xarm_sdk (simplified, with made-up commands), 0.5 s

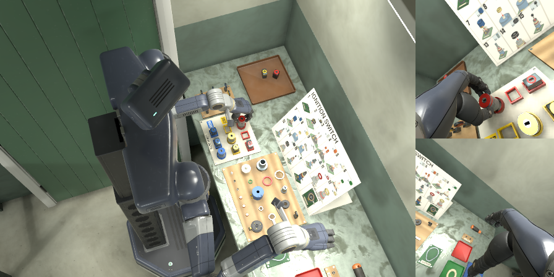R 381 -446 445, 0 0 -100, 100 0 0, 96, tips 15 -12 123, 21 106 124, 4 106 125, -13 107 122, -28 104 102. L 403 185 72, 0 0 -100, -100 -3 0, 24, tips 15 -27 124, 24 -65 126, 6 -66 125, -10 -43 56, -22 -41 51. Base. Camera 23 -690 1838, 11 42 -90, 96 -29 -2
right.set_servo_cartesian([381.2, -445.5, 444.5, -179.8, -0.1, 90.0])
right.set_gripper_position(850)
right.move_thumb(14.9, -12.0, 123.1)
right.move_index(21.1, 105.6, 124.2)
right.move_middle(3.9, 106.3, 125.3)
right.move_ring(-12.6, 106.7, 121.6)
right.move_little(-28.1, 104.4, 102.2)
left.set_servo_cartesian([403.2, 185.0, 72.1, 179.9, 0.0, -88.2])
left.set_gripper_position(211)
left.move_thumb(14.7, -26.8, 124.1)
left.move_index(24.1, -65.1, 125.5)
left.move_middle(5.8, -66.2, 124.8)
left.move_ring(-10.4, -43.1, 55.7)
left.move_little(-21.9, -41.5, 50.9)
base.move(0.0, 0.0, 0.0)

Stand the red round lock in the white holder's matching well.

right.set_servo_cartesian([380.7, -445.6, 444.7, -179.9, -0.1, 90.0])
left.set_servo_cartesian([402.7, 185.8, 65.2, 180.8, -1.2, -87.2])
left.set_gripper_position(82)
left.move_thumb(17.6, -54.5, 114.1)
left.move_index(21.8, -50.7, 120.7)
left.move_middle(5.6, -54.7, 119.9)
left.move_ring(-10.2, -42.6, 55.9)
left.move_little(-21.5, -41.4, 51.2)
base.move(0.0, -0.1, 0.0)
